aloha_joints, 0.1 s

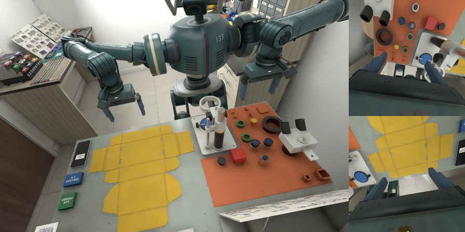R joints 1 109 15 123 -65 93 -144, 320 -358 246, 0 0 -100, 0 -100 0, 110. L joints 124 41 -102 120 -63 87 76, 348 131 246, 0 0 -100, 0 -100 0, 101. Torso joints 403. Base. Camera 775 -187 667, -69 0 -73, 15 98 -14
[2.165, 0.718, -1.782, 2.099, -1.095, 1.515, 1.322, 0.92, 0.016, 1.900, 0.268, 2.150, -1.139, 1.616, -2.510, 1.00, 0.403, 0.000, 0.000, 0.000]

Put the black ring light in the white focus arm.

[2.160, 0.887, -1.844, 2.168, -1.162, 1.526, 1.223, 1.00, 0.014, 1.902, 0.270, 2.151, -1.139, 1.614, -2.510, 1.00, 0.403, 0.000, 0.000, 0.000]
